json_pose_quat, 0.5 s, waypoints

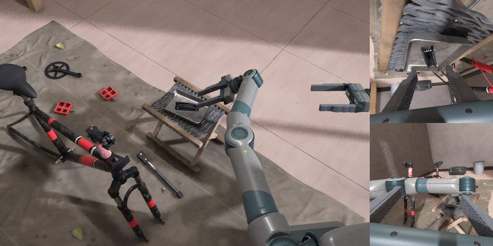R 628 -50 574, 16 99 -7, 93 -17 -32, 128. L 850 350 342, 16 80 -58, -97 23 4, 62. Camera -166 537 1596, 58 -7 -81, -11 -99 1
{"right": {"position": [0.628, -0.050, 0.574], "rotation": [0.521, -0.625, -0.378, -0.441], "gripper": 0.128}, "left": {"position": [0.850, 0.350, 0.342], "rotation": [0.344, -0.545, 0.703, 0.298], "gripper": 0.062}}

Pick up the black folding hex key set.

{"right": {"position": [0.628, -0.050, 0.572], "rotation": [0.521, -0.626, -0.378, -0.440]}, "left": {"position": [0.857, 0.383, 0.309], "rotation": [0.349, -0.544, 0.706, 0.290]}}
